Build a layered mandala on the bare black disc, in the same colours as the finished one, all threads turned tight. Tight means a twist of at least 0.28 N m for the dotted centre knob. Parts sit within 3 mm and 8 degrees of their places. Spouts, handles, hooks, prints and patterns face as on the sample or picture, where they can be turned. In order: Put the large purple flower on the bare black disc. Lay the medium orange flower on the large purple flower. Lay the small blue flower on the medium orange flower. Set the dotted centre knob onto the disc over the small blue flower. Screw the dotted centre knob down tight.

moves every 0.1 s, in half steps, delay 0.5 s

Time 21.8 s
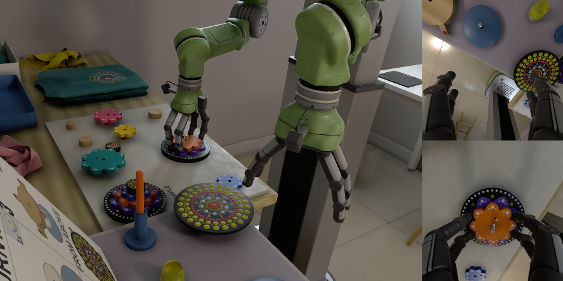C528 R491628488500600500557500582073t518455647i518544647m482545647r482455647e530558554 L539588378500600500413500549126t518574647i518426647m482426647r482574647e569536448

R559508425500484500500i500496500m500496500r500504500
R568512417499484498500t500508499i500488499m500488499r500511499
R573514413499484498500t500503500i500496500m500496500r500504500
R571514413499486498500t500499500i500502500m500502500r500498500
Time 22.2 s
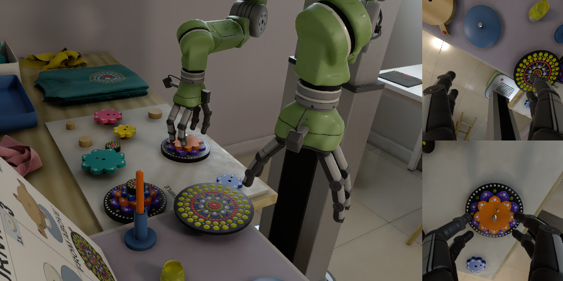C528 R493622485499600500553501585072t518456647i518544647m482544647r482456647e529558554 L539588378500600500413500549126t518574647i518426647m482426647r482574647e569536448

R565514420499486498500
R555510432499484498500m500504500
R540508452497486499500
R524506471497492499500
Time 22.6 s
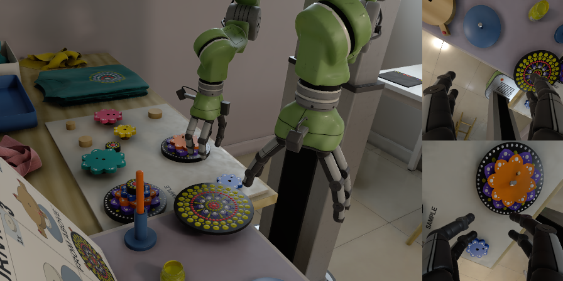C528 R505624469499600500543500590056t518463646i518535646m482535646r482464646e525559545 L539588378500600500413500549126t518574647i518426647m482426647r482574647e569536448

R513502490497496499500
hold
hold
R499500503
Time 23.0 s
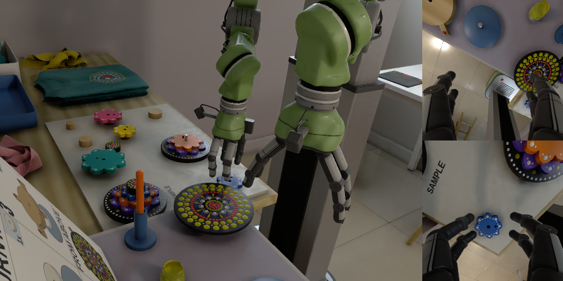C528 R518626453499600501533499594063t518460647i518539647m482539646r482461646e524558531 L539588378500600500413500549126t518574647i518426647m482426647r482574647e569536448

hold
R499508503
R499516503t500503500i500497500m500497500r500503500
R499522503t500505500i500495500m500495500r500505500
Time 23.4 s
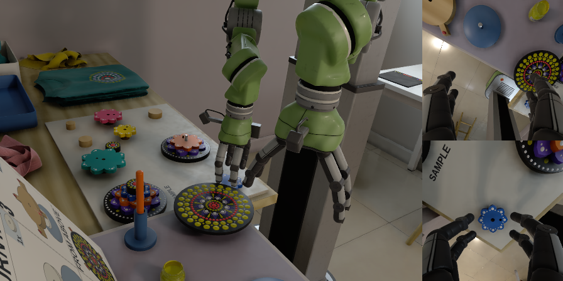C528 R520627451500600500530500595063t518460647i518539647m482540646r482460646e524558527 L539588378500600500413500549126t518574647i518426647m482426647r482574647e569536448

R501522502t500505500i500495500r500505500
R502518504500502500500t500505500i500495500m500495500r500505500
R502512504t500505500i500495500m500495500r500505500
R501506502t500505500i500495500m500495500r500505500
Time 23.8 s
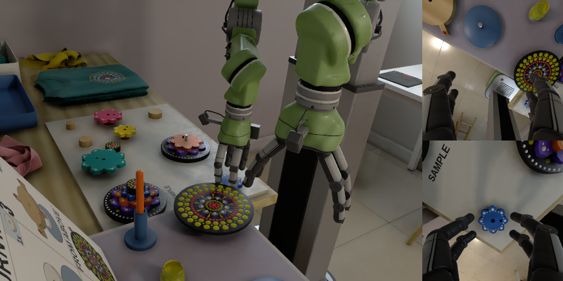C528 R520628451500600500530500595063t518460647i518539647m482539646r482460646e524558527 L539588378500600500413500549126t518574647i518426647m482426647r482574647e569536448

R501504502t500505500i500495500m500495500r500505500
Rt500501500i500499500m500499500r500501500
Rt500504499i500493499m500493499r500506499
Rt500508498i500487498m500488498r500511498
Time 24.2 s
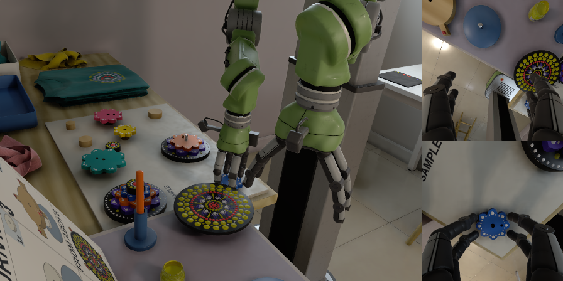C528 R520633451500600500531500595051t518467647i518534647m482534646r482466647e524559527 L539588378500600500413500549126t518574647i518426647m482426647r482574647e569536448

Rt500510498i500484497m500485497r500514497
R499502503500498500500t500509498
R495496509500492500500
R489488516500484500500
R478474530498476501500i500486497
R469464543498470501500
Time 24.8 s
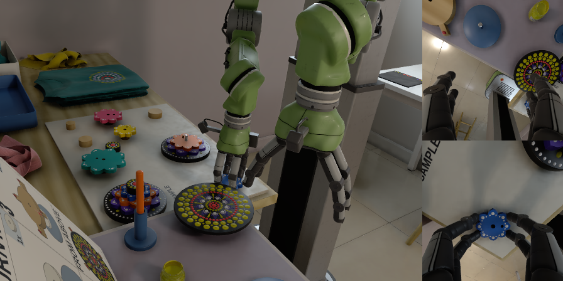C528 R520633451500600500531500595046t518470647i518532647m482531647r482469646e524559527 L539588378500600500413500549126t518574647i518426647m482426647r482574647e569536448

R461458555500466500500
R456456559500464500500
R455458560500464500500
R455464560501464502500
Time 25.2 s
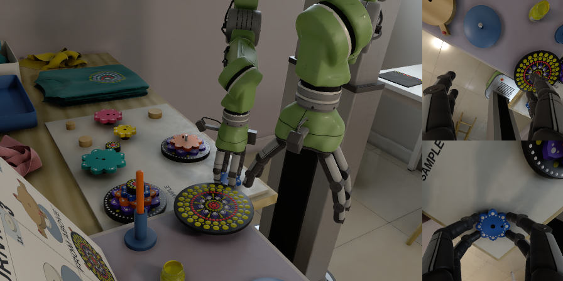C528 R518632452500600500524500597045t518470647i518531647m482531647r482470646e524559528 L539588377500600500413500549126t518574647i518426647m482426647r482574647e569536448

R453474561501464502500
R453484561503466501500
R453494561503466501500
R455500560501464502500
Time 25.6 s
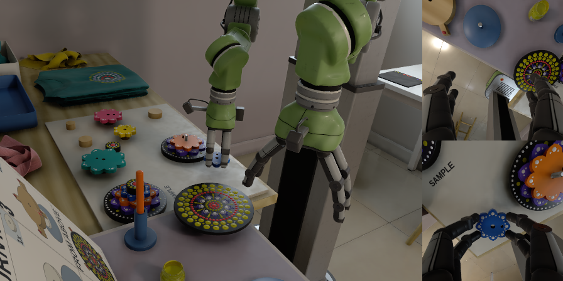C528 R510623463500600499499501600045t518470647i518531647m482531647r482470646e524558538 L539588378500600500413500549126t518574647i518426647m482426647r482574647e569536448

R459506556501464502500
R467506548501466502500
R476506535501472502500
R486504522501480502500
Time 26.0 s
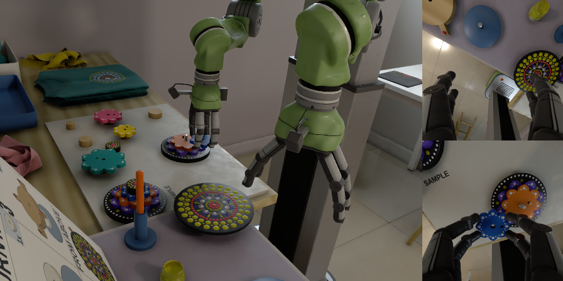C528 R499618477500600500471500596045t518470647i518531647m482531647r482470646e526556549 L539588378500600500413500549126t518574647i518426647m482426647r482574647e569536448

R493502510501488502500
hold
hold
R501498502
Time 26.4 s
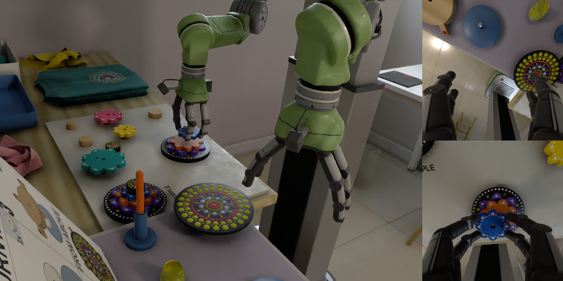C528 R492619486500600499451500587045t518470647i518531647m482531647r482470646e529555553 L539588378500600500413500549126t518574647i518426647m482426647r482574647e569536448

hold
R501502502
R502504499
R502506499
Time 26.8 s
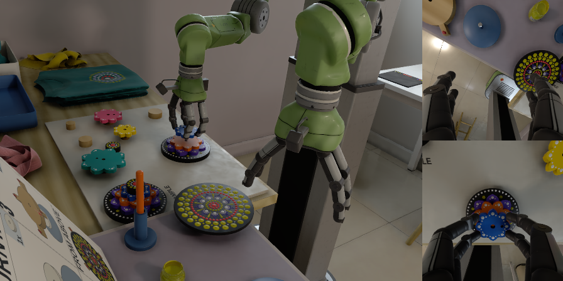C528 R490620488499600500445500583045t518470647i518531647m482531647r482470646e530555554 L539588378500600500413500549126t518574647i518426647m482426647r482574647e569536448

R501506502
R501508502
R501508502
R501510502
R501510502
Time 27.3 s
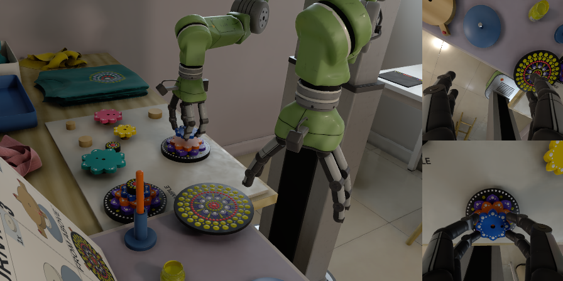C528 R491620488499600500445500584045t518470647i518531647m482531647r482470646e530555554 L539588378500600500413500549126t518574647i518426647m482426647r482574647e569536448

R501510502
R501508502
hold
hold
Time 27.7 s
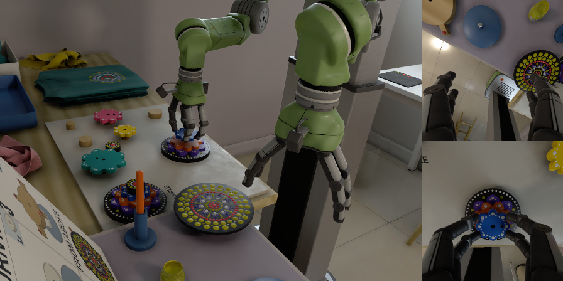C528 R491622488499600500445500584045t518470647i518531647m482531647r482470646e530555554 L539588378500600500413500549126t518574647i518426647m482426647r482574647e569536448

R501500502
hold
Rt500507499i500489498m500490498r500510498
R501504502t500502499i500496499m500496499r500503499
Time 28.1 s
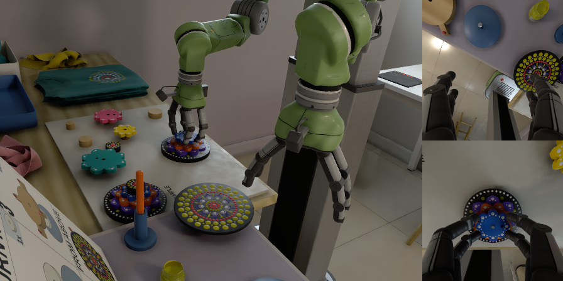C528 R490624488499600500445500584045t518470647i518531647m482531647r482470646e530556554 L539588378500600500413500549126t518574647i518426647m482426647r482574647e569536448

R501506502t500499500i500501500m500501500r500499500
R501506502t500499500i500501500m500501500r500499500
Rt500499500i500502500m500502500r500499500
Rt500498500i500502500m500502500r500498500
Rt500496500i500504500m500504500r500496500
Ri500503500m500503500r500497500
hold
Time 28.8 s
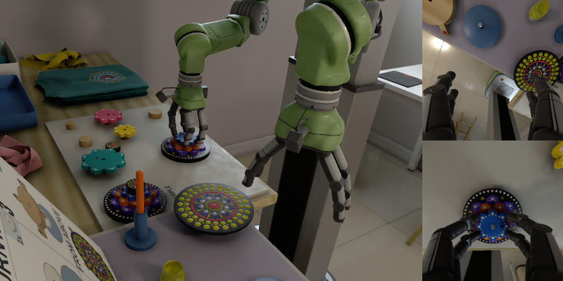C528 R491625488499600500445500584047t518469647i518532647m482532647r482468646e530556554 L539588378500600500413500549126t518574647i518426647m482426647r482574647e569536448

hold
R500496500t500498500i500502500m500502500r500497500
R491486500
R479474496
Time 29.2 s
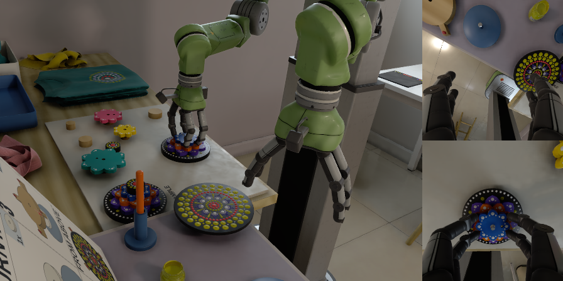C528 R490625488499600500445500584052t518466647i518535647m482534647r482466646e530556554 L539588378500600500413500549126t518574647i518426647m482426647r482574647e569536448

R456464494499498498500
R435460487499496498500t500503500i500497500m500497500r500503500
R416474483500496500500t500505500i500495500m500495500r500509500
R408494480t500505500i500495500m500495500r500505500
R411520483502498499500t500505500i500495500m500495500r500505500
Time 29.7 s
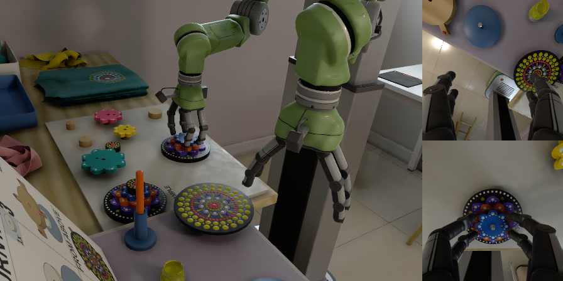C528 R490624487499600500445500584058t518463647i518537647m482537647r482463646e529556554 L539588378500600500413500549126t518574647i518426647m482426647r482574647e569536448

R423536484500496500500t500505500i500495500m500495500r500504500
R445540490t500502500i500498500m500498500r500502500
R467532495499498503500t500506499i500492499m500492499r500508499
R487518501t500502500i500498500m500498500r500501500
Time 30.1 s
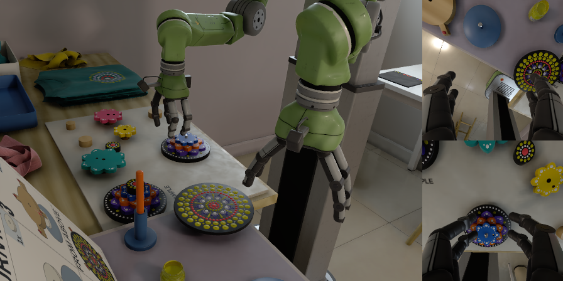C528 R477618485500600499443501582054t518465647i518535647m482535647r482465646e525555546 L539588378500600500413500549126t518574647i518426647m482426647r482574647e569536448

Rt500505499i500493499m500494499r500506499
Rt500498500i500501500m500501500r500498500
hold
R500498500500498500500r500497501
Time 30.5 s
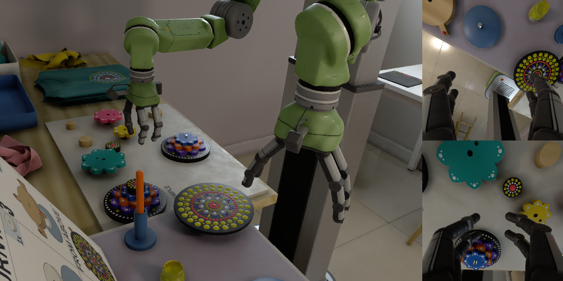C528 R461624481501600500442501581043t518471647i518530647m482530647r482470646e515555536 L539588378500600500413500549126t518574647i518426647m482426647r482574647e569536448

R493496499500488500500
R482492499500476500500
R465492500500462500500
R450494501500450500500
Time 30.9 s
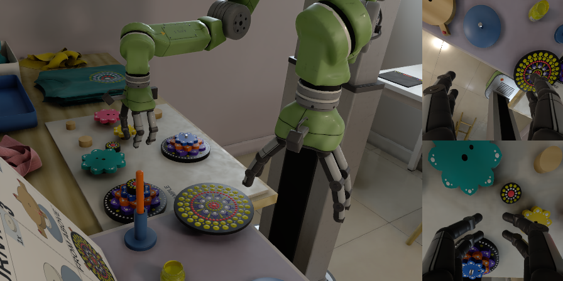C528 R459626481500600500441500581034t518475646i518525646m482525646r482475646e514556535 L539588378500600500413500549126t518574647i518426647m482426647r482574647e569536448

R443500499500446500500
R445504499500446500500
R458506499501454502500
R471504500499468503500
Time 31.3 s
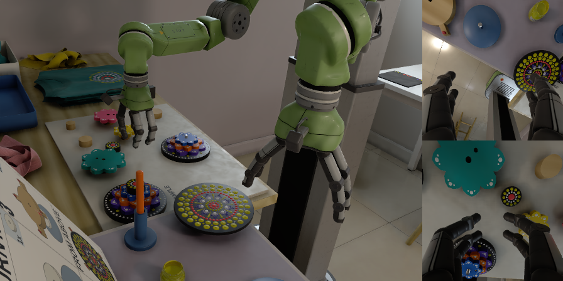C528 R457625481500600500435500576039t518472646i518527646m482527646r482472647e513555534 L539588378500600500413500549126t518574647i518426647m482426647r482574647e569536448

R489502500499482503500
R499498503
hold
hold
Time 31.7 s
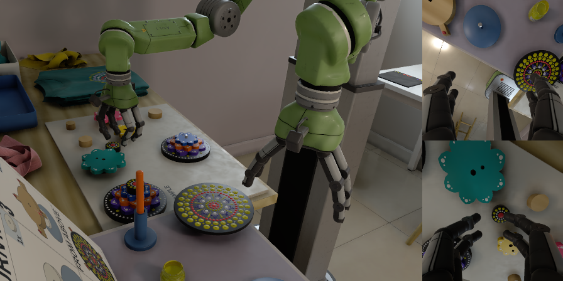C528 R446626480501600500412501547039t518472646i518527646m482527646r482472647e505553529 L539588378500600500413500549126t518574647i518426647m482426647r482574647e569536448

R501508502
R501518502499500498500t500502500i500498500m500498500r500503499
R501524502t500504500i500496500m500496500r500505499
R501524502t500504500i500496500r500505500
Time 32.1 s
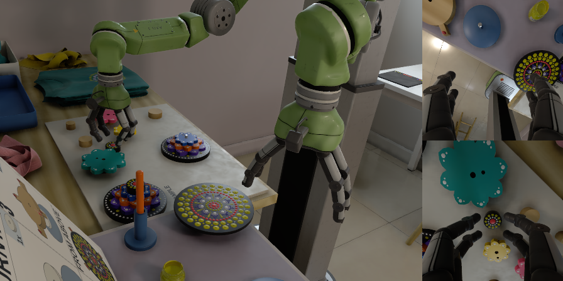C528 R443626480500600500405500532039t518472646i518527646m482527646r482472647e502552528 L539588378500600500413500549126t518574647i518426647m482426647r482574647e569536448

R502520504t500504500i500496500m500496500r500504500
R501512502t500504500i500496500m500496500r500504500
Rt500504500i500496500m500496500r500504500
R501502502t500504500i500496500m500496500r500504500
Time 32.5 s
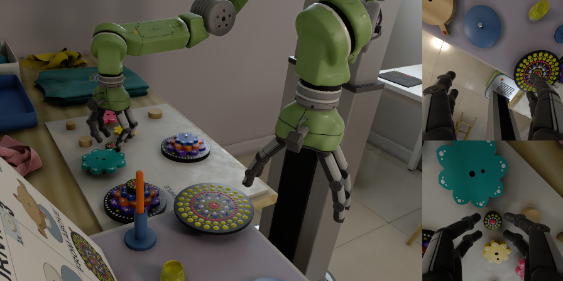C528 R443628480500600500405500532039t518472646i518527646m482527646r482472647e502552528 L539588378500600500413500549126t518574647i518426647m482426647r482574647e569536448

R501500502t500504500i500496500m500496500r500504500
Rt500504500i500496500m500496500r500504500
Rt500502499i500497499m500497499r500503499
Rt500506497i500490496m500490496r500510496
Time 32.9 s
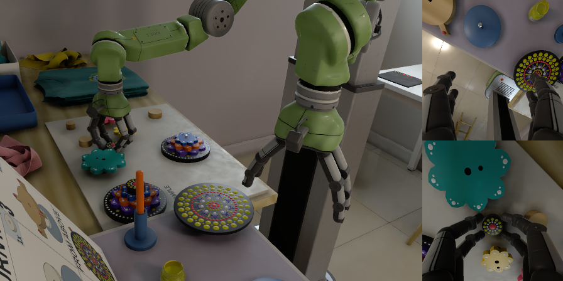C528 R442632480500600500405500533028t518478646i518522646m482522646r482478646e501553527 L539588378500600500413500549126t518574647i518426647m482426647r482574647e569536448

R501498502t500511495i500483493m500483493r500517493
R501486502t500513495i500482492m500481492r500518492
R503470501500498500500i500483493m500483493r500517493
R515452504500492500500t500511496m500484494
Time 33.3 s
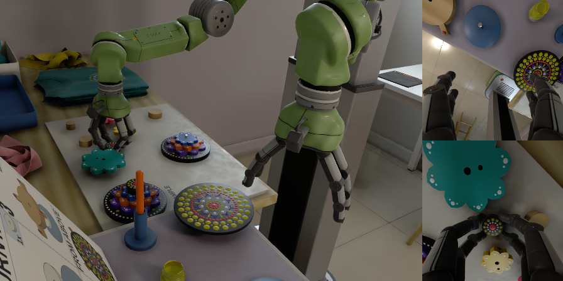C528 R443632480500600500405500533021t518482647i518519647m482519647r482481647e501553527 L539588378500600500413500549126t518574647i518426647m482426647r482574647e569536448

R531442506500486500500
R558444511500482500500
R581452514500480500500
R601472516502478499500
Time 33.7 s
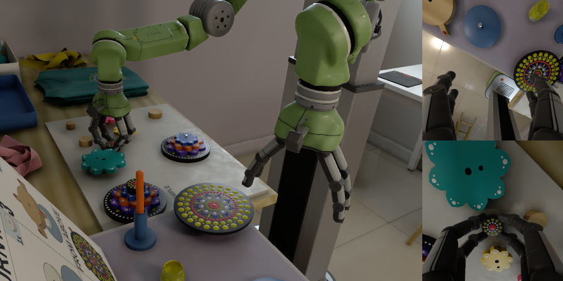C528 R443631480500600500405500532017t519484645i518516645m482516645r482483645e502553528 L539588378500600500413500549126t518574647i518426647m482426647r482574647e569536448

R610490516502478499500
R616502518501478497500
R614504519499480498500
R603506520499478498500
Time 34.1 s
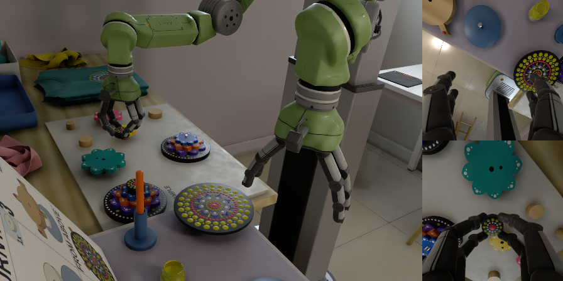C528 R451620482500600499403500523016t519484645i518516645m482516645r482483645e508552531 L539588378500600500413500549126t518574647i518426647m482426647r482574647e569536448

R589506517499478498500
R564504511499482498500
R541502508499488498500
R520502504
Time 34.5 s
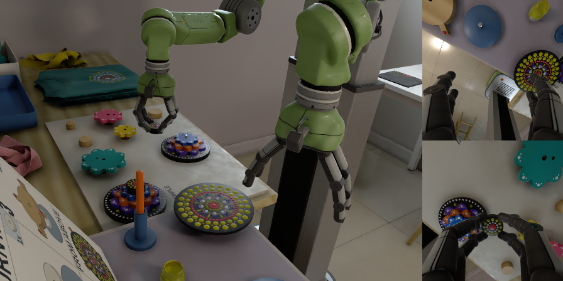C528 R473618485500600500400500507016t519484645i518516645m482516645r482483645e522553542 L539588378500600500413500549126t518574647i518426647m482426647r482574647e569536448

hold
R501500502502500499500
hold
hold
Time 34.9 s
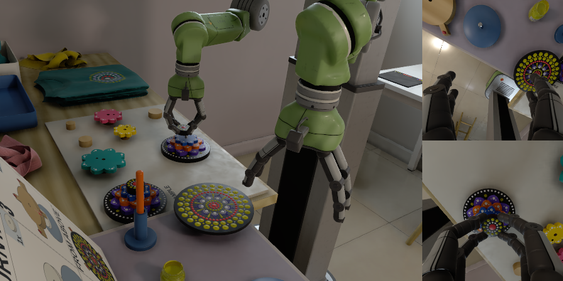C528 R489619487500600500400500493016t519484645i518516645m482516645r482483645e529553553 L539588378500600500413500549126t518574647i518426647m482426647r482574647e569536448

R498502501498498501500
R498506501
R501508502498498501500
R501508502
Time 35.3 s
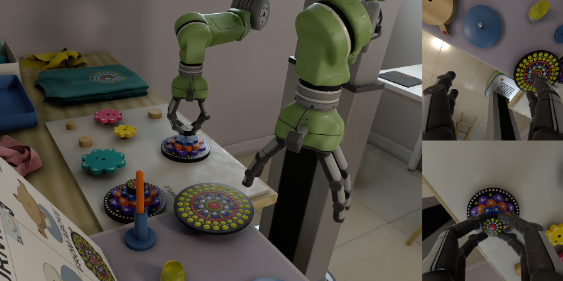C528 R491619488500600500400500492016t519484645i518516645m482516645r482483645e530552554 L539588378500600500413500549126t518574647i518426647m482426647r482574647e569536448

R501508502
R501506502
R501506502
R501506502t499510496i501484493m501484493r501517493
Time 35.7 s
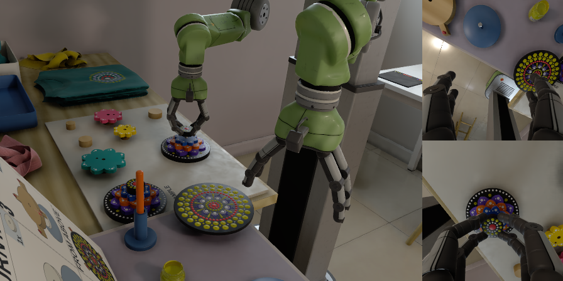C528 R491620488500600500400500491016t519484645i518516645m482516645r482483645e530553554 L539588378500600500413500549126t518574647i518426647m482426647r482574647e569536448

Ri501484493m501484493r501517493
Ri501484493m501484493r501517493
Ri501484494m501484494r501517493
Ri501484494m501484494r501517493
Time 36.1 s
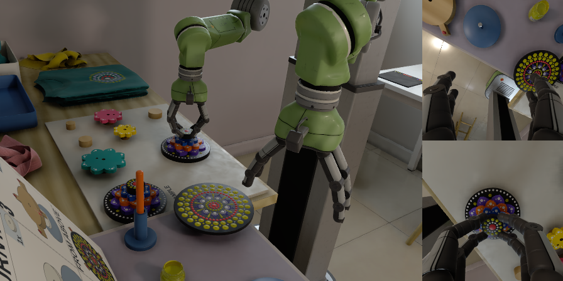C528 R491621488500600499400500490016t519484645i518516645m482516645r482483645e530553554 L539588378500600500413500549126t518574647i518426647m482426647r482574647e569536448

R501504502500502500500i501484494m501484494r501517493
R501504502500516500500i501484494m501484494r501517493
R501504502500536500500i502484494m502484494r502517494
R501506502500568500500i502484494m502484494r502517494
R501506502500598500500i502484494m502484494r502517494
R503504501499612498500i502484494m502484494r502517493
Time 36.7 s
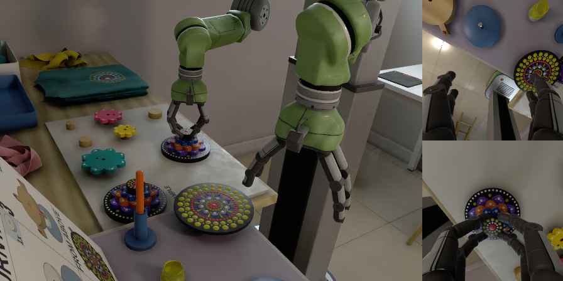C528 R491622488500600499400500491016t519484645i518516645m482516645r482483645e530553554 L539588378500600500413500549126t518574647i518426647m482426647r482574647e569536448

R503506501499616498500i502484494m502484494r502517493
R503506501500618500500i502484493m502484493r502517493
R503506501500618500500i502484494m502484494r502517494
R503506501499618498500t499510496i502484494m502484494r502517494
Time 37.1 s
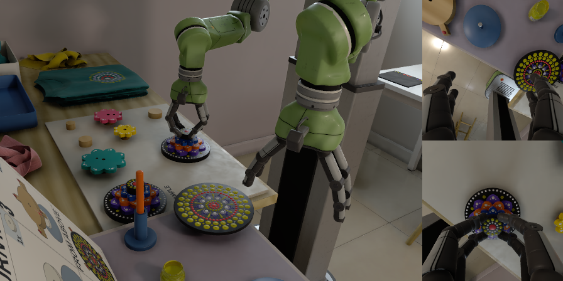C528 R491622488500600499403500525016t519484645i518516645m482516645r482483645e530554554 L539588378500600500413500549126t518574647i518426647m482426647r482574647e569536448

R503506501499618498500i502484494m502483494r502517494
R503506501502618499500i502484494m502483494r502517494
R503506501502618499500i502484493m502483493r502517493
R502506499499616498500i502484493m502483493r502517493
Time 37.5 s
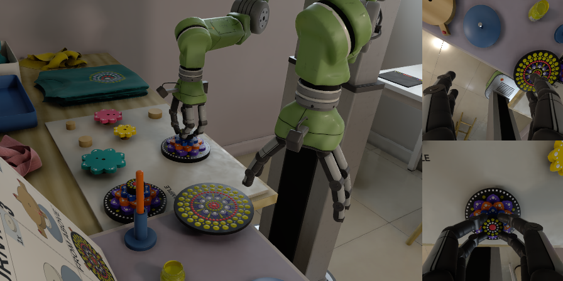C528 R491622488499600499452500588016t519484645i518516645m482516645r482484645e530555555 L539588378500600500413500549126t518574647i518426647m482426647r482574647e569536448

R502506499499616498500i502484493m502483493r502517493
R502506499500616500500i502484494m502483493r502516493
R502504499500618500500i502484494m502483493r502517493
R502504499499618498500i502484494m502483493r502517493
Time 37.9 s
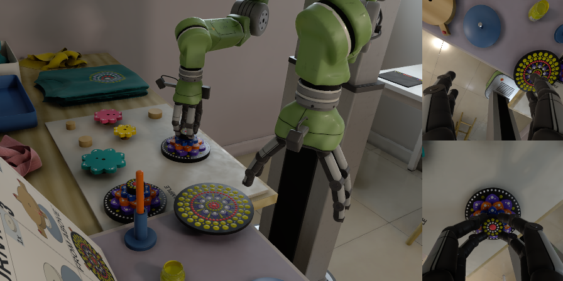C528 R491622488499600500533500595016t519484645i518516645m482517645r482484645e530557554 L539588378500600500413500549126t518574647i518426647m482426647r482574647e569536448

R501506497499618498500i502484494m502483493r502517493
R501504497499616498500i502484494m502483493r502517493
R499504498500616500500i502484494m502484493r502517493
R499506498500618500500i502484494m502484494r502517493
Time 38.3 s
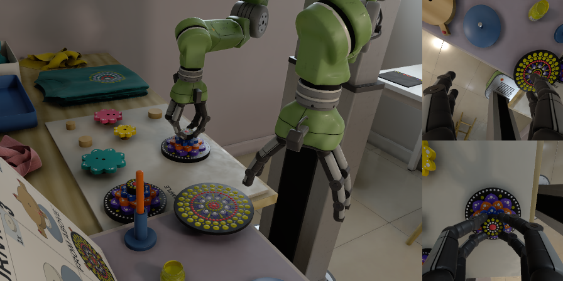C528 R491622488499600500591501540016t519484645i518516645m482516645r482484645e530558554 L539588378500600500413500549126t518574647i518426647m482426647r482574647e569536448

R499506498499618498500i502484494m502484494r502517493
R500504500499618498500i502484494m502484494r502517493
R498504501499616498500i502484494m502484494r502517493
R498506501500616500500i502484494m502484494r502517493
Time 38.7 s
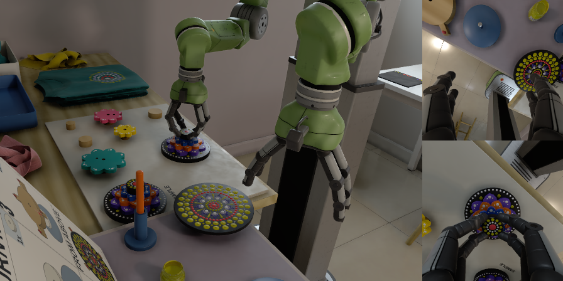C528 R491622488500600500592500460016t519484645i518516645m482516645r482484645e530560554 L539588378500600500413500549126t518574647i518426647m482426647r482574647e569536448

R498506501500616500500i503484494m502484494r502517493
R498504501500618500500i503484494m503484494r503517493
R499504503499614498500t499508497i502488496m502488496r502513495
R499504503499592498500t500503499i501496499m501496499r501505499
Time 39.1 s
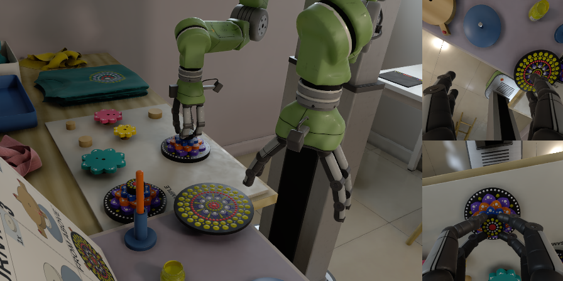C528 R491622488500600500532500405016t519484645i518516645m482516645r482483645e530561554 L539588378500600500413500549126t518574647i518426647m482426647r482574647e569536448

R499504503500568500500t500499500i500501500m500501500r500499500
R501502502500538500500t500499500m500501500r500499500
R501500502500512500500t500499500i500502500m500502500r500499500
R501500502500488500500t500498500i500502500m500502500r500498500
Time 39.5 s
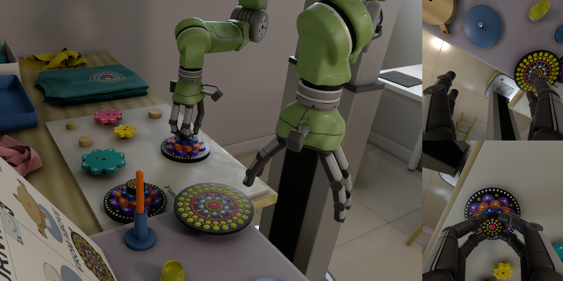C528 R491622488500600500452500412016t519484645i518516645m482516645r482483645e530562554 L539588378500600500413500549126t518574647i518426647m482426647r482574647e569536448

R501500502500466500500t500495500i500505500m500505500r500495500
R501500502500436500500t499493501i500507501m500506501r500494501
R501498502498410501500t499494501m500505501r500495501
R503498501499396503500t499497501i500503501
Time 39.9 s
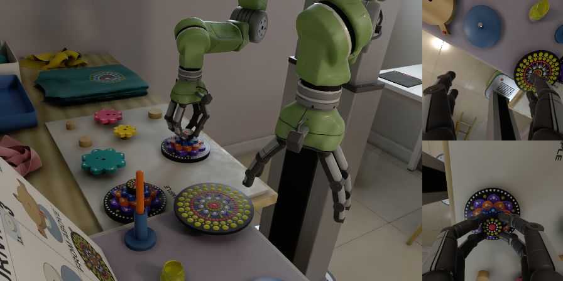C528 R491622488500600500421500438019t519482645i518518645m482518645r482481646e530562554 L539588378500600500413500549126t518574647i518426647m482426647r482574647e569536448

R503498501501392502500r500499500
R501500502500390500500
R501500502500392500500m500501500
R501500502500392500500
